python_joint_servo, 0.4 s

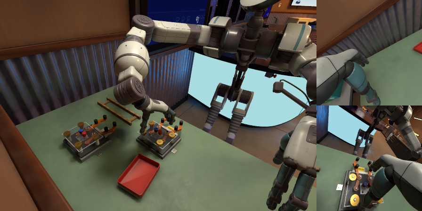R joints 122 38 -116 79 137 -90 -119, 691 -217 110, -4 2 -100, -87 50 4, 119, tips 22 -14 152, 34 130 154, 9 129 154. L joints 84 40 -42 102 45 -93 39, 811 219 241, 1 -1 -100, -100 0 -1, 119, tips 21 14 152, 30 -130 154, 6 -130 154. Torso joints 481. Base. Camera 1167 80 600, -70 -43 -56, -55 84 4
right.servo_j([2.137, 0.671, -2.028, 1.375, 2.398, -1.575, -2.079])
right.gripper.move(0.119)
right.move_thumb(0.022, -0.014, 0.152)
right.move_index(0.034, 0.130, 0.154)
right.move_middle(0.009, 0.129, 0.154)
left.servo_j([1.467, 0.699, -0.732, 1.774, 0.793, -1.619, 0.685])
left.gripper.move(0.119)
left.move_thumb(0.021, 0.014, 0.152)
left.move_index(0.030, -0.130, 0.154)
left.move_middle(0.006, -0.130, 0.154)
torso.move(0.481)
base.move(0.000, 0.000, 0.000)

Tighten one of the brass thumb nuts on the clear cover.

right.servo_j([2.138, 0.669, -2.025, 1.373, 2.399, -1.578, -2.076])
right.gripper.move(0.097)
right.move_thumb(0.021, -0.002, 0.153)
right.move_index(0.033, 0.115, 0.155)
right.move_middle(0.009, 0.112, 0.154)
